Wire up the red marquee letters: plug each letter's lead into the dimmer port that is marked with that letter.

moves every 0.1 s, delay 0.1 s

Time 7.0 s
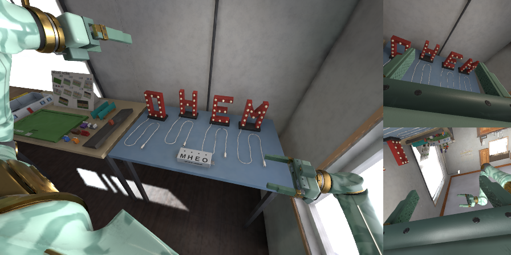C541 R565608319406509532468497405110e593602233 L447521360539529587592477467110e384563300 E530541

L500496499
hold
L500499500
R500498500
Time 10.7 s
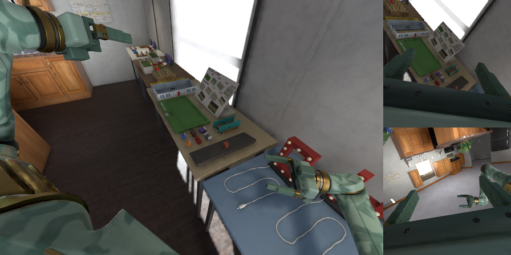C541 R565608319406509532468497405110e593601233 L447521360539529587592477467110e385563300 E530541

B508506514
B505504509
B502502504
hold
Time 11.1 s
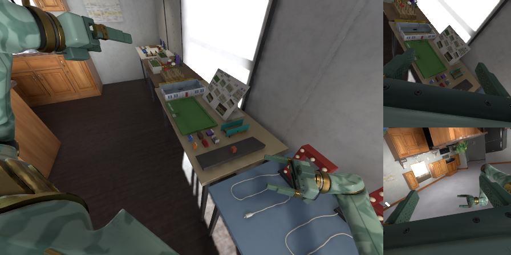C541 R565608319406509532468497405110e593601233 L447521360539529587592477467110e385563300 E530541

hold
hold
hold
E499500
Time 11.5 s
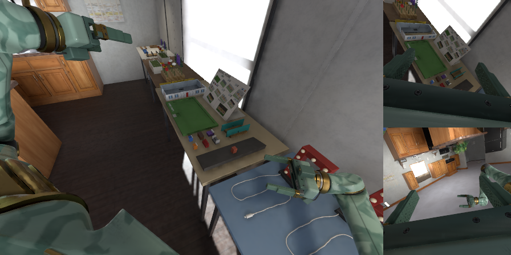C541 R565608319406509532468497405110e593601233 L447521360539529587592477467110e385563300 E530541

E484501
E456503
E422506
E393508
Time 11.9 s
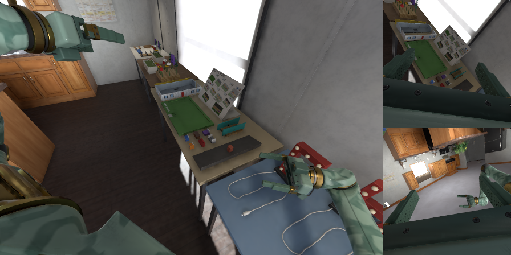C542 R559608323404509526474497404110e592601239 L439521357533529590594477473110e381563293 E527541

E376509
E375509
E391508
E422505
